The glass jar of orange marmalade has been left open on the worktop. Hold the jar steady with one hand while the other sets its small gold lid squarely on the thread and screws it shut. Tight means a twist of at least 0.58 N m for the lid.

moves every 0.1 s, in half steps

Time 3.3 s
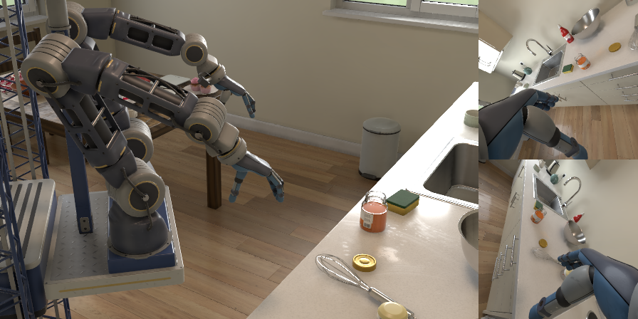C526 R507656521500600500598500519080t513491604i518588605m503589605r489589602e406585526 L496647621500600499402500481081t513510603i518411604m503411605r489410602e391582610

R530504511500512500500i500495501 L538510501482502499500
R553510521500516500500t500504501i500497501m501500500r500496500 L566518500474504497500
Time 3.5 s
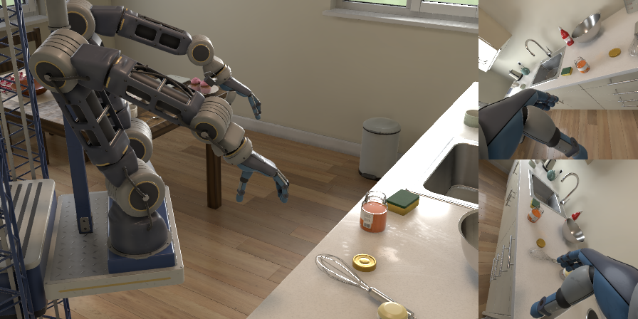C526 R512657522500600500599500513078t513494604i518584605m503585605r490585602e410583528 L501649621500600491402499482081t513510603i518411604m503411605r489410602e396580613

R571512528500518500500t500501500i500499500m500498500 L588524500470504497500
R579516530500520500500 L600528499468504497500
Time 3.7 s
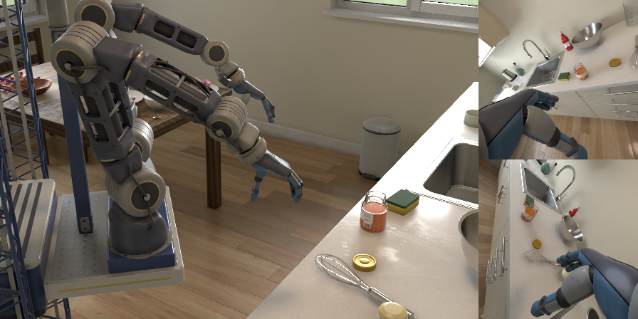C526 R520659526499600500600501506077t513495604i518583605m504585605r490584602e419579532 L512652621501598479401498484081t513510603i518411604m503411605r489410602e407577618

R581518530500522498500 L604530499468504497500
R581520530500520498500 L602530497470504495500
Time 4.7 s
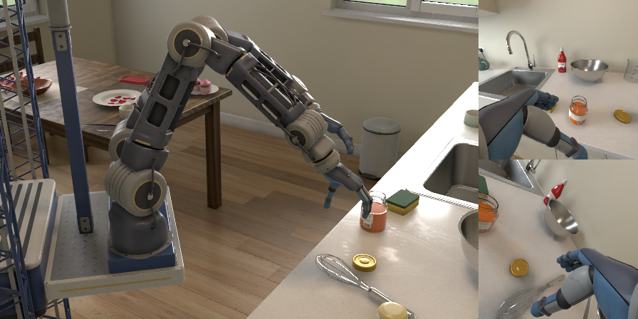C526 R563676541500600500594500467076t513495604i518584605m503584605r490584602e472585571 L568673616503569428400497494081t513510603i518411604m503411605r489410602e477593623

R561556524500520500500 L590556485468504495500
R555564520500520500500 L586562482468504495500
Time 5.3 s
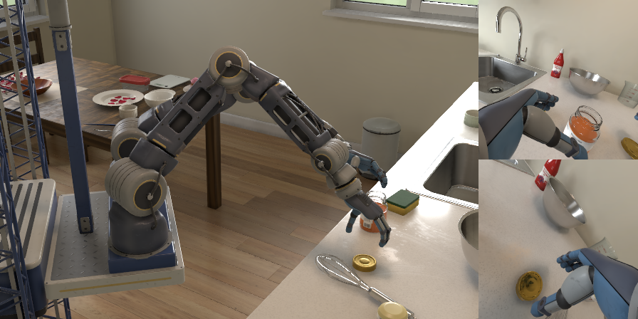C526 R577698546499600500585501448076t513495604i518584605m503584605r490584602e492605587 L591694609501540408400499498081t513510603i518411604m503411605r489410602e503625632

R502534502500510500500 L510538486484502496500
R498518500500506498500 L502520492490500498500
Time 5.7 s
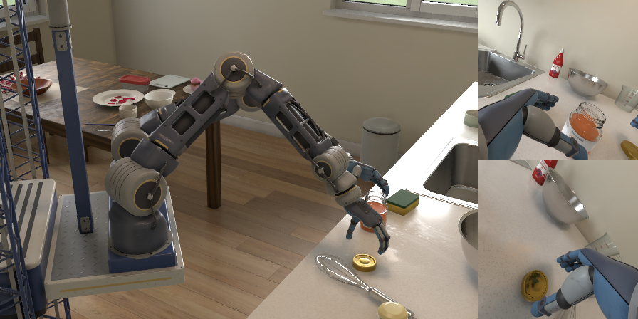C526 R577702546500600500583500444076t513495604i518584605m503584605r490584602e495609590 L591699607501534406400500499081t513510603i518411604m503411605r489410602e506633634

hold
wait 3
R496496498 L498496498
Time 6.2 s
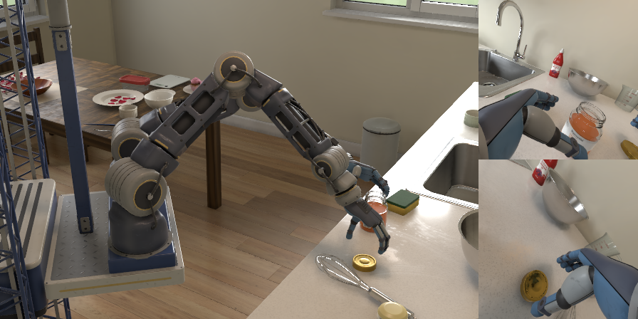C526 R577702546500600500583500444076t513495604i518584605m503584605r490584602e495609590 L591699607501534406400500499081t513510603i518411604m503411605r489410602e506633634

hold
L496496498
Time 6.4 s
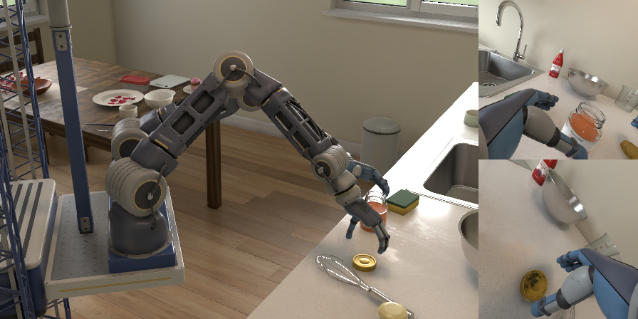C526 R577702546500600500583500444076t513495604i518584605m503584605r490584602e495608590 L591698607501534406400500499081t513510603i518411604m503411605r489410602e505632634

hold
hold
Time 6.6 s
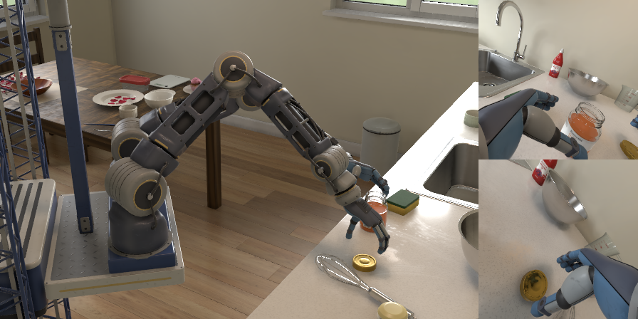C526 R577702546500600500583500444076t513495604i518584605m503584605r490584602e495608590 L591698607501534406400500499081t513510603i518411604m503411605r489410602e505632634

R500520500t500502500i500499500r500498500 L499506480
R500542502t500507501i500496501m500498500 L499514460500502500500
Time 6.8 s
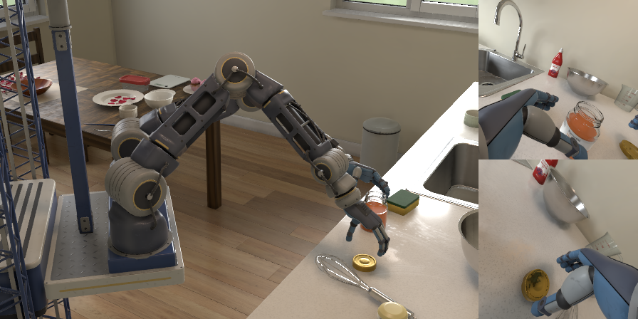C526 R577704546500600500583500444076t513495604i518583605m503584605r490584602e495609589 L591699606501534406400500499081t513510603i518411604m503411605r489410602e506632633

R500550502t500502500i500499500m500499500 L499518448
R500548500500500502500t500507501i500496501m500498500r500495500 L499518448e509510470
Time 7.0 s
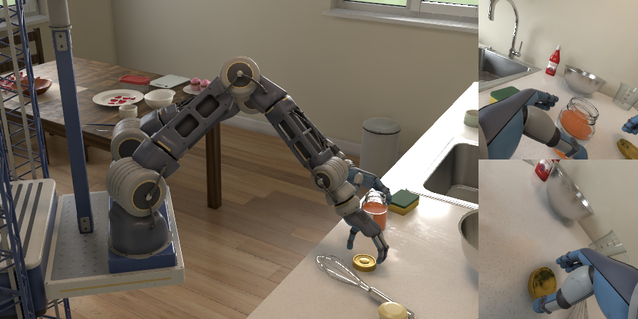C526 R577711547500600500583500444070t513499605i518581606m503583605r490582602e498611588 L591701599500534406400500499081t513510603i518411604m503411605r489410602e506633631

R500538500t500504500i500497500m500495500 L499518450
R500526500i500497500r500495500 L499516456t500496501i500505501m500505500r500505500
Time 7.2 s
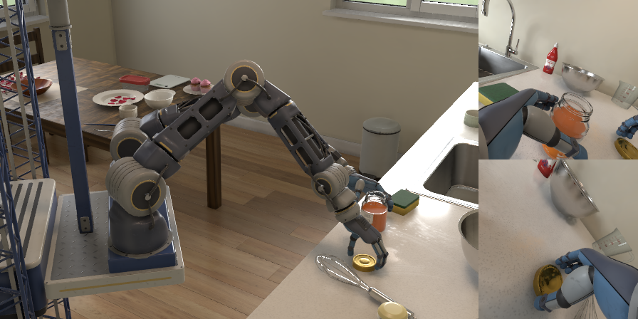C526 R578715547499600500583501444064t513503605i518578606m503580605r490578602e500613587 L591704593500534406400500499081t513510603i518411604m503411605r489410602e507634627

R498514500t500502499i500498499m500495500r500495500 L499510466
Rt500503500i500498500m500495500r500495500 L499506478t500496501i500506501m500505500r500505500
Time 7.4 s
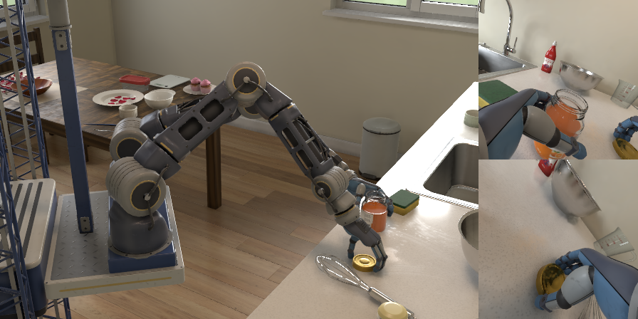C526 R578716547499600500583501444061t513504604i518577605m503577605r490575602e501614586 L592705590500534406400500499079t513507604i518416605m503415605r490415602e508635626

Rt500504500i500496500m500495500r500495500 L498502488t500494500i500505500m500505500r500505500
Rt500505500i500496500m500495500r500495500 L498500496t500494500i500500499m500505500r500505500
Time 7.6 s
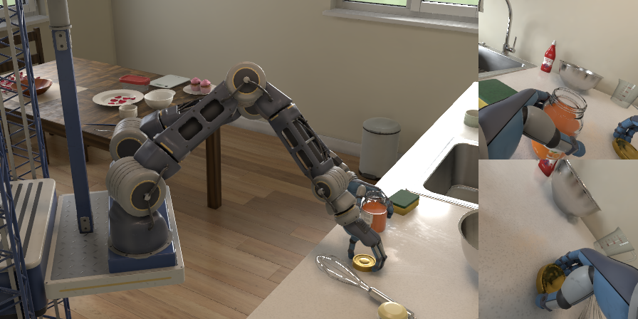C526 R578716547499600500583501444057t513505605i518575606m503575605r490572602e501614586 L592705589500534406400500499072t513503605i518418605m503418605r490418602e508635625

Rt500499500m499500500r500495500 Li500498500m500505500r500505500
Ri500501500m500501500r500495500 Lt500495500i500498500m500505500r500505500
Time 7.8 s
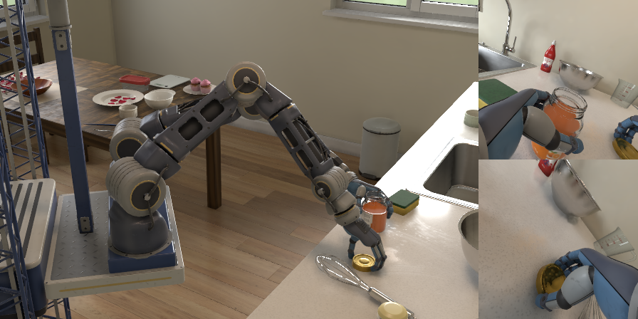C526 R578716547499600500583501444057t513504605i518574605m503575605r490569602e501614586 L592705589500534406400500500070t513501604i518416605m504420605r490420602e508635625

Rt500516499i500493500m500496499r500499500 Lt500495500m499500500r500501500
Rt501531495i500485499m501491499r500498500 Lt500493501i500505501m500502500r500501500
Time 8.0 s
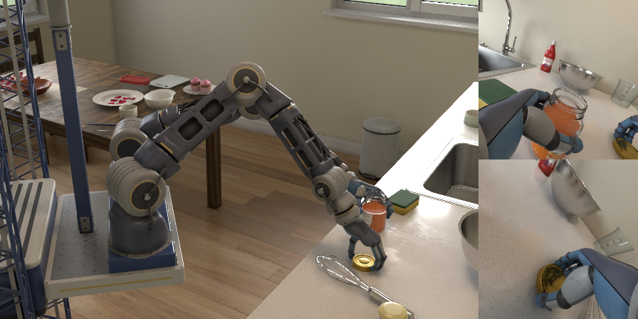C526 R578716547499600500583501444056t513505605i518573606m503574605r490569602e501614586 L592705589500534406400500500069t513500604i518416605m503421605r490421602e508636625

Rt502540490i500478497m500488498r500496499 Lt500478500i500513502m500506500r500503500
Rt502537490m500487498r500493499 L498496502t502464495i499521501m500511499r500506501
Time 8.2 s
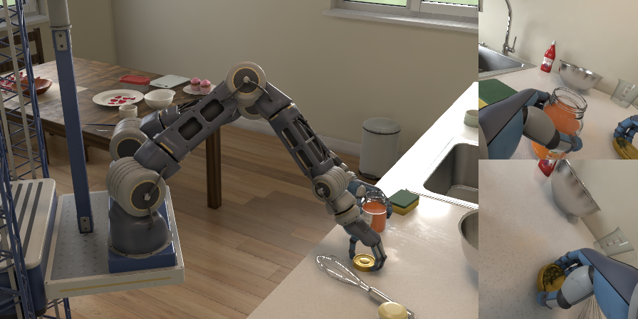C526 R578716547499600500583501444052t513508605i518572605m503574605r489569602e501614586 L592705589500534406400500500064t513498605i518420606m503421605r490420602e508635625

Rt502538489i499477496m500485498 Lt502460493i499521501m500513499r500507501
Rm501485498r501493499 Lt502460492i499521500m500514499r500508500
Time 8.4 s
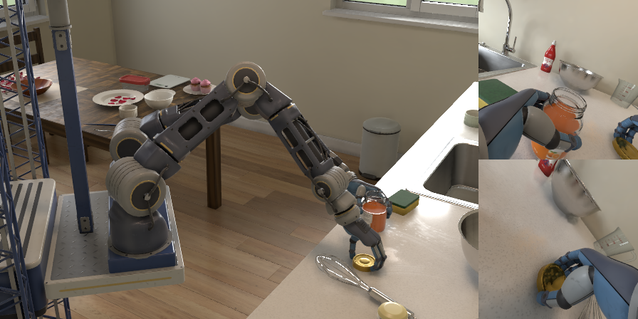C526 R578716547499600500583501444052t514508605i518572605m503574605r489569602e501614586 L592705589500534406400500499063t513497605i517421606m503421605r489421602e508635625

Lt502461492i500520500r501507500
hold
R498494500500494500500 Lr501508500
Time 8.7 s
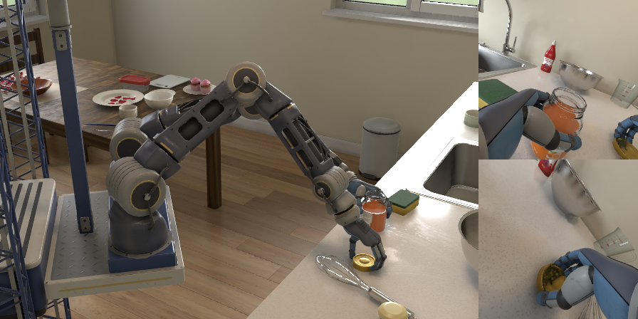C526 R578716547499600500583501444052t514507605i518572605m503573605r489568602e501614586 L592705589501534406400500499062t513497605i517422606m503422605r489421602e508635625

R498488500500482500500
R498480498500472500500
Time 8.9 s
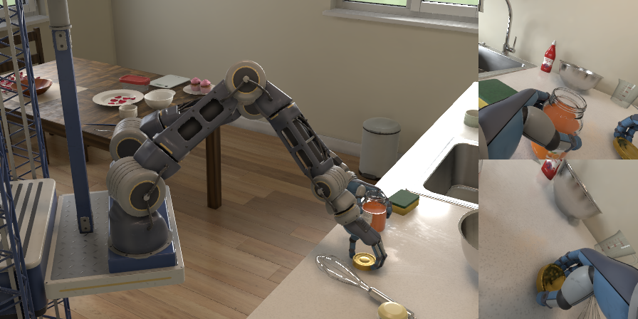C526 R578715547499600500586501450052t514507605i518571605m503573605r489568602e501611581 L592705589501534406400500499062t513497605i517422606m503422605r490421602e508635625

R498470498502466498500
R498462502502462500500
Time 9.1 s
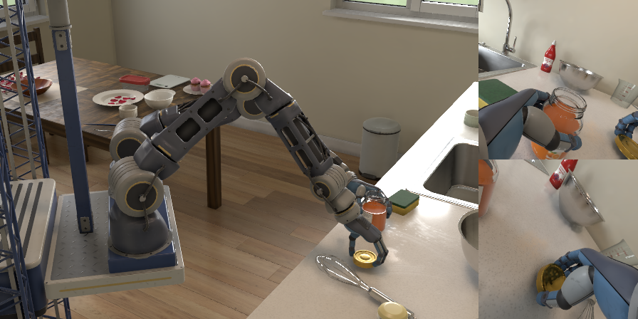C526 R577712547499600500592501461052t514507605i518571605m503573605r489568602e500605570 L592705589501534406400500499062t513497605i517422606m503422605r490421602e508635625

R500456504500462500500
R500456506500462500500
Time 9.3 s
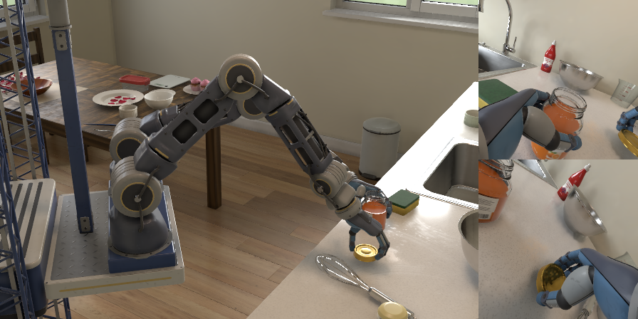C526 R578708547499600500597501475052t514507605i518571605m503573605r489568602e498601562 L592705589501534406400500499062t513497605i517422606m503422605r490421602e508635625

R500456506502462500500
R502456508502462500500 L498498500
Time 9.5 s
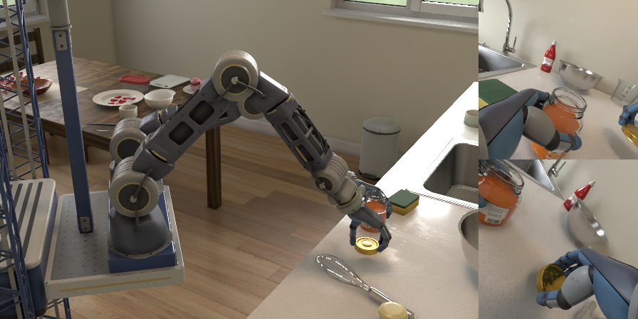C526 R578704548499600500599501486052t514507605i518571605m503573605r489568602e495598553 L592705589501534406400500499062t513497605i517422606m503422605r489421602e508635625

R502456512500464498500
R502460516500464498500
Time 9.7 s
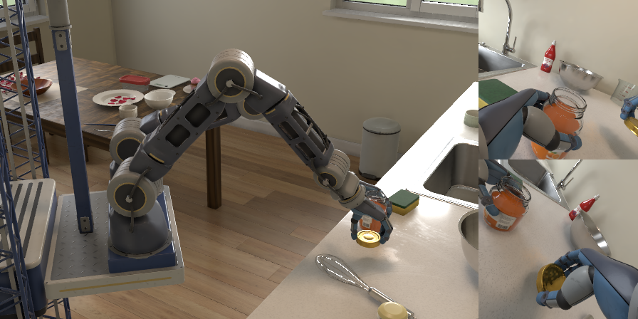C526 R579698549500600500600500503052t514507605i518571605m503573605r489568602e493596547 L592705589500534406400500499062t513497605i517422606m503422605r490421602e508635625

R505462520500464500500
R505464522500462500500
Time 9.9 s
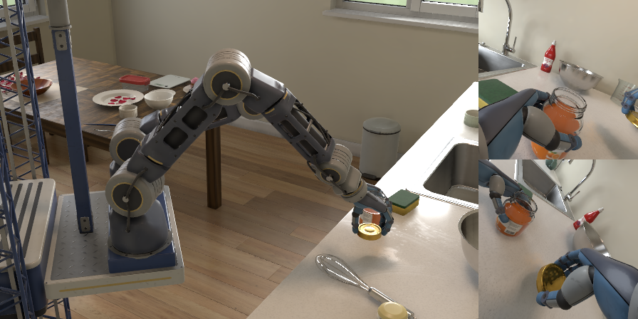C526 R579694551500600500599500517052t514507605i518571605m503573605r489568602e492595542 L592705589501534406400500499062t513497605i517423606m503422605r490421602e508635625

R505466526502462500500
R507470528502464500500e503508478
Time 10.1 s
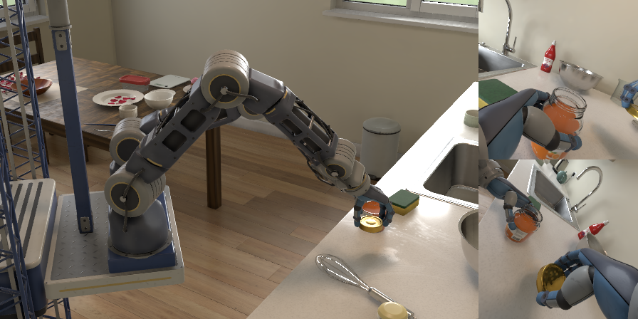C526 R580691554500600500595500531052t514507605i518571605m503573605r489568602e491595537 L592705589501534406400500499062t513497605i517423606m503422605r490421602e508635625

R509474532500464500500e508512488
R509478536500462500500
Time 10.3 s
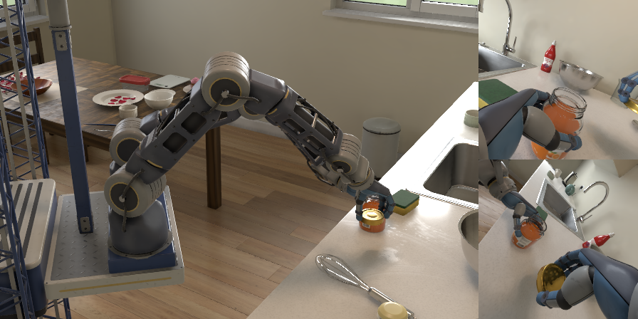C526 R581688558500600500590500544052t514507605i518571605m503573605r489568602e491596536 L592705589501534406400500499062t513497605i517423606m503422605r490421602e508636625

R509480536502464500500
R509482538502464500500
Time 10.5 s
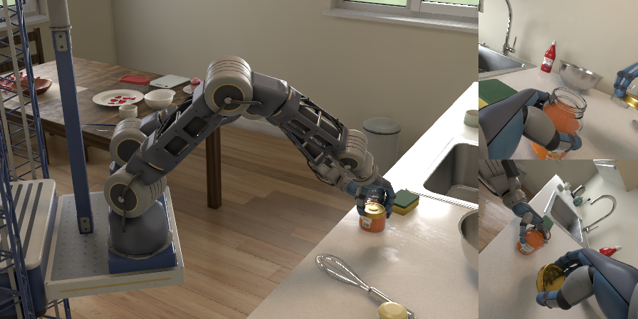C526 R582686560500600500584500554052t514507605i518571605m503573605r489568602e493598534 L592705589501534406400500499062t513497605i517423606m503422605r490421602e508636625

R509486538500462500500
R509490540500462500500
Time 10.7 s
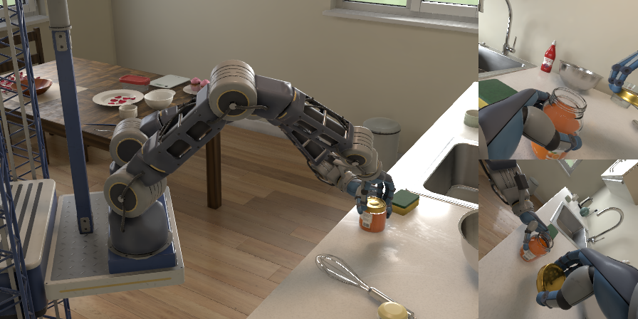C526 R584685566500600500573500568052t514507605i518571605m503573605r489568602e495601533 L592705589501534406400500499062t513497605i517423606m503422605r490421602e508635625

R509492542500464500500
R509494542500464500500 Lt501461492m501513499
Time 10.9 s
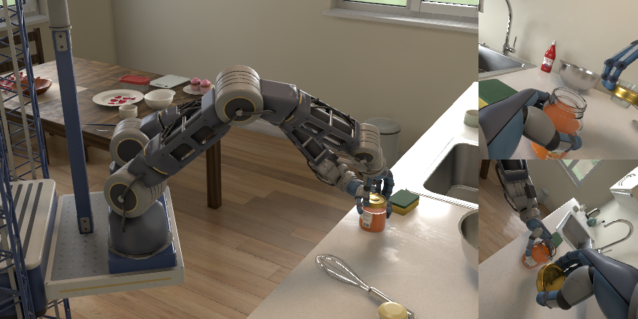C526 R585684570500600500563500577052t514507605i518571605m503573605r489568602e498603533 L592705589501534406400500499062t513497605i517423606m503422605r490421602e508635625

R511496542500464500500
R511498540502464500500
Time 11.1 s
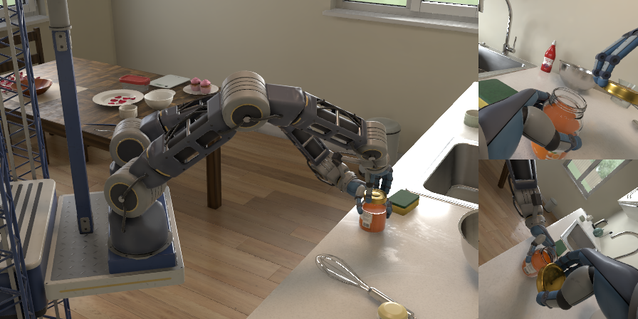C526 R586684575500600500552500586052t514507605i518571605m503573605r489568602e502607534 L592705589501534406400500499062t513497604i518423606m504422605r490421602e508635625

R509498540502462500500
R509500540500462500500
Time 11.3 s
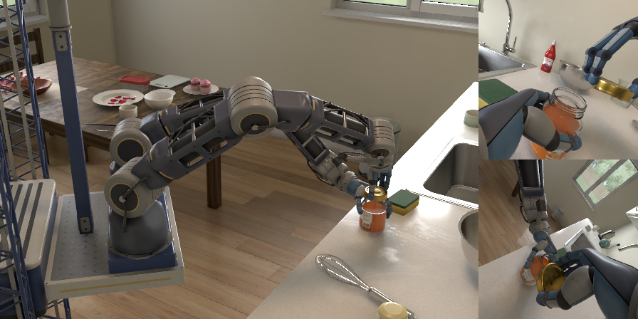C526 R588684579499600501539500592052t514507605i518571605m503573605r489568602e506611534 L592705589501534406400500499062t513497604i518423606m504422605r490421602e508635625

R511504542500464498500
R509506538500464498500
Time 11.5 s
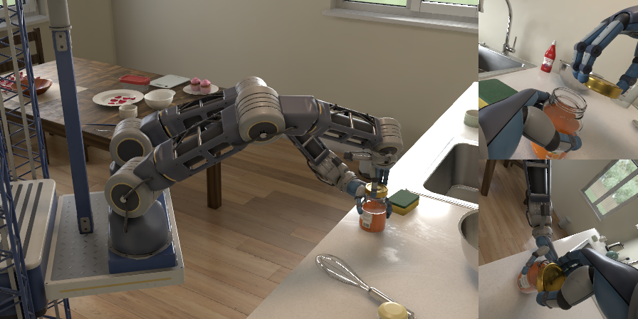C526 R589684584500600500525500597052t514507605i518571605m503573605r489568602e510616537 L592705589501534406400500499062t513497604i518423606m504422605r490421602e508635625

R507506532500464500500
R505506526500464500500
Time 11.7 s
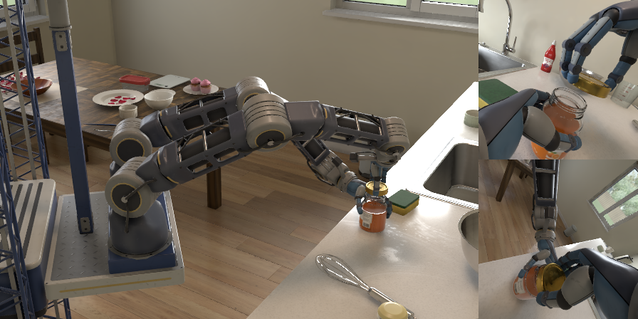C526 R590685587500600500512500599052t514507605i518571605m503573605r489568602e514622539 L592705589501534406400500499062t513497604i518423606m504422605r490421602e508635625

R505508520500468500500
R502506512500474500500
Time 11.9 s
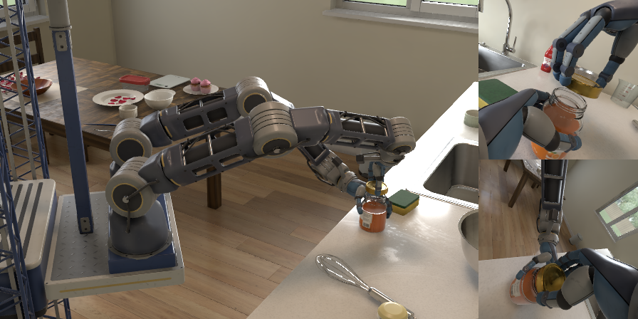C526 R591686589500600500499500600052t514507605i518571605m503573605r489568602e517627542 L592705589501534406400500499062t513497604i518423606m504422605r490421602e508635625

R498502506500482500500
R498500502500490500500
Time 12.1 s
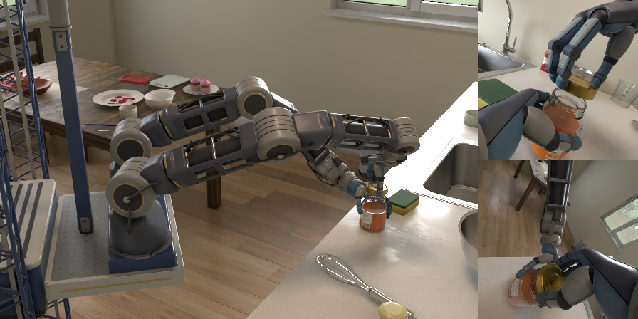C526 R591687590500600500491500600052t514507605i518571605m503573605r489568602e519630544 L592705589501534406400500499062t513497604i518423606m504422605r490421602e508635625

R498498502500496500500
hold
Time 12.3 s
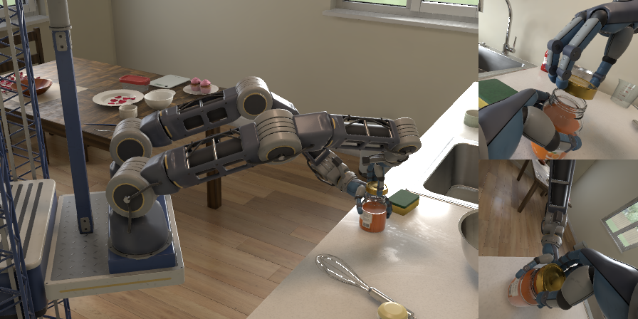C526 R591687590499600500489500599052t514507605i518571605m503573605r489568602e519631545 L592705589501534406400500499062t513497604i518423606m504422605r490421602e508635625

hold
hold
R496506500t501539489i498478497r501493500
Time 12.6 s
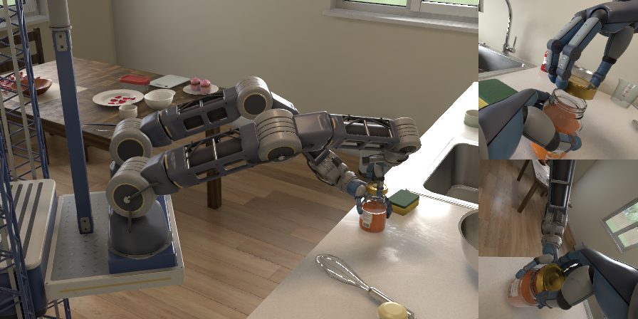C526 R591687590499600500489500599052t514507605i518571605m503573605r489568602e519631545 L592705589501534406400500499062t513497604i518423606m504422605r490421602e508635625

R494514502
R496518502
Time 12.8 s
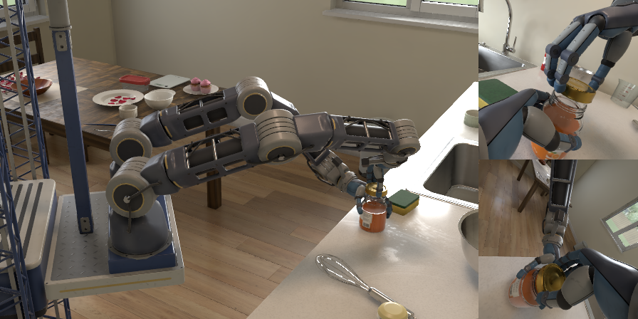C526 R591689591499600500490500599052t514507605i517572605m503573605r489568602e519631544 L592705589501534406400500499062t513497604i518423606m504422605r490421602e508635625

R498518500
R498516500
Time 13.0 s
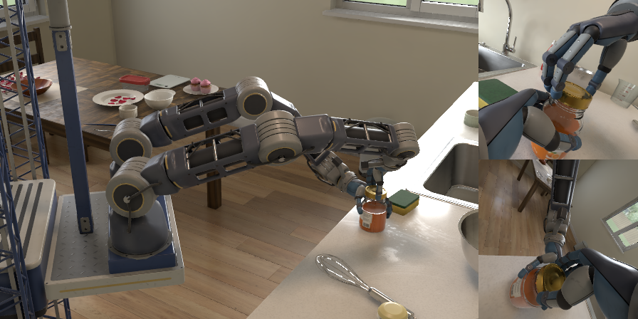C526 R591691591499600500490500599052t514508605i517572605m503573605r489568602e519632544 L592705589501534406400500499062t513497604i518423606m504422605r490421602e508635625

R496514500
R496514500
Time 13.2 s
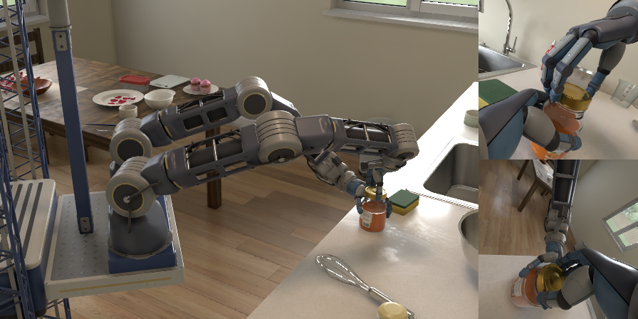C526 R591691591500600500490500599052t514508605i517572605m503573605r489568602e519632544 L592705590501534406400500499062t513497604i518423606m504422605r490421602e508635625

hold
hold
